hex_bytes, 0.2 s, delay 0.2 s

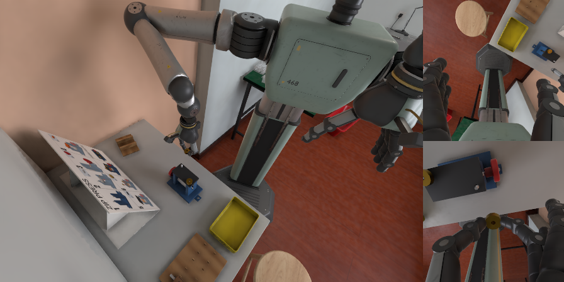R -19 659 508, 1 100 -1, -67 1 74, 19, tips 0 -19 145, 23 80 144, 0 17 147, -23 79 145. L 318 285 259, 0 100 0, -96 0 28, 126, tips 0 76 145, 23 -74 147, 0 -74 147, -23 -74 147. Base. Camera 1560, 10 75 65, 99 -13 0

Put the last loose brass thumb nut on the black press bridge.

89A8007D680B7F746EF75800800800800800800800800800800800800800800800800800800000800800800800800800800800800800800800800800800
